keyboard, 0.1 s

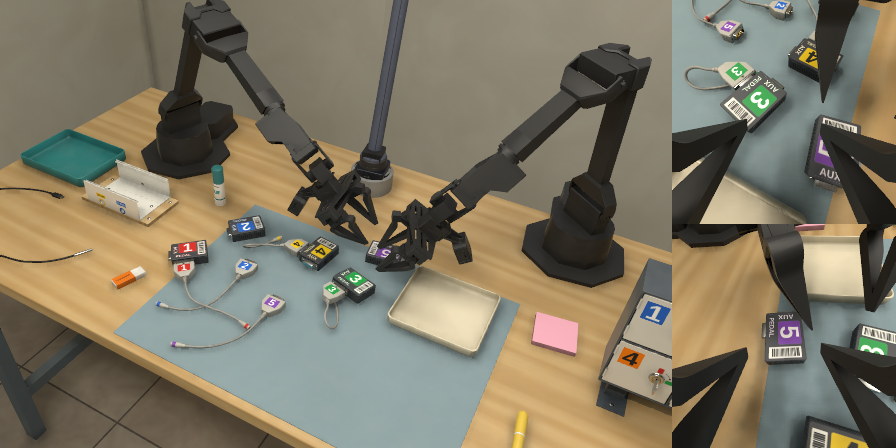R 93 764 940, 63 74 -23, -34 0 -94, 66. L 123 769 867, -62 78 4, 10 3 99, 66. Camera 828, 3 62 78, 100 -4 0

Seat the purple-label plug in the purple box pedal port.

R> d2 f2 x1 L> a1 r2 s14 q4 j1
